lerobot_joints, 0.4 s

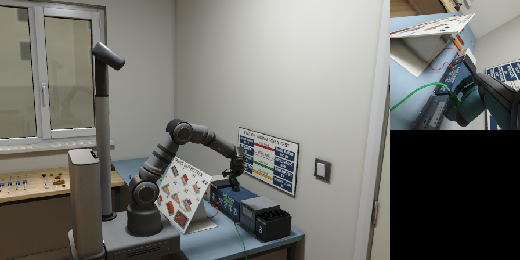R joints 6 25 7 96 34 45 -103, 535 74 202, 20 -17 -97, 22 97 -12, 5, tips 17 26 90, 16 49 91, 6 38 53. Torso joints 587. Base. Camera -283 -1142 760, 43 88 -18, 90 -44 2
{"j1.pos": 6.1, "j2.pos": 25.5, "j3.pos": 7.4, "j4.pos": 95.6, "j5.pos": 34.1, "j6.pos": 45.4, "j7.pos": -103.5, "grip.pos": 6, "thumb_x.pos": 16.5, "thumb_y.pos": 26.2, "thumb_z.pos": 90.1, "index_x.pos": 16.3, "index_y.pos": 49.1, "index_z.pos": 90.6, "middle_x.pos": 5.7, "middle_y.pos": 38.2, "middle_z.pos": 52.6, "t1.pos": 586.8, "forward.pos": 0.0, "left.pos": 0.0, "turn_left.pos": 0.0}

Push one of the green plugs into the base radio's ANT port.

{"j1.pos": -1.9, "j2.pos": 43.3, "j3.pos": 7.0, "j4.pos": 88.2, "j5.pos": 27.4, "j6.pos": 41.4, "j7.pos": -99.8, "grip.pos": 0, "thumb_x.pos": 16.7, "thumb_y.pos": 34.8, "thumb_z.pos": 86.5, "index_x.pos": 17.3, "index_y.pos": 40.5, "index_z.pos": 85.3, "middle_x.pos": 5.7, "middle_y.pos": 38.3, "middle_z.pos": 52.5, "t1.pos": 586.8, "forward.pos": 0.0, "left.pos": 0.1, "turn_left.pos": 0.0}
